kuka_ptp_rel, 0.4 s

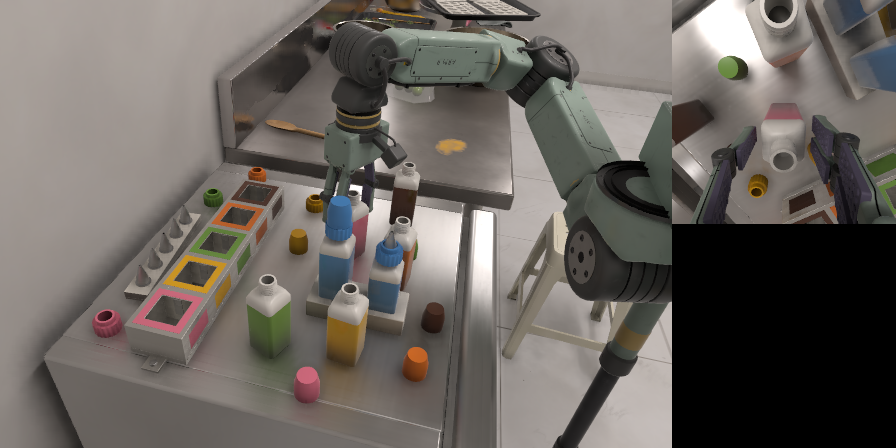R joints 75 107 -69 119 -64 99 -100, 598 -73 87, 0 0 -100, 51 86 0, 60. Torso joints 573. Base. Camera 466 581 538, 19 -79 -58, -96 -26 5

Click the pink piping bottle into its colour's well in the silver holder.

PTP_REL {A1 0.12, A2 -0.37, A3 -1.04, A4 0.77, A5 -0.79, A6 -0.93, A7 0.15}
